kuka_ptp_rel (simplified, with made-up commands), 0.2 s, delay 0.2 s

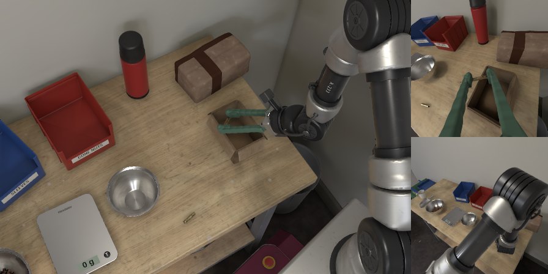R joints 34 49 9 136 137 50 -10, 530 -72 127, 72 29 -63, 36 -93 -1, 36. Torso joints 336. Camera 120 450 1271, 32 -34 -88, -68 -73 4

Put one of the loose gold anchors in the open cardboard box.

PTP_REL {A1 -2.25, A2 0.03, A3 -0.32, A4 2.18, A5 8.53, A6 3.18, A7 0.29}
GRIP(0.3)
